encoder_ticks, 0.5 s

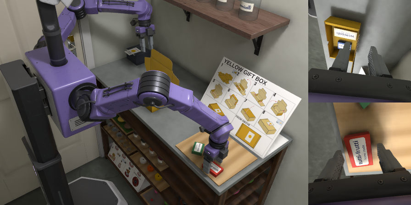R joints 152 45 -21 95 -22 -52 81, 425 -543 37, 0 0 -100, 99 12 0, 72. L joints 123 31 60 77 -19 -97 -23, 570 146 222, -5 -23 -97, 100 3 -6, 40. Torso joints 730. Base. Camera -228 -1040 980, 46 64 -62, 82 -58 1
3777,2556,1811,3129,1794,1454,2975,72,3444,2403,2730,2919,1836,945,1788,40,730,0,0,2048

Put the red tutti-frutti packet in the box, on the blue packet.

3755,2566,1820,3125,1780,1472,2973,69,3444,2403,2730,2919,1836,945,1788,40,729,0,0,2048
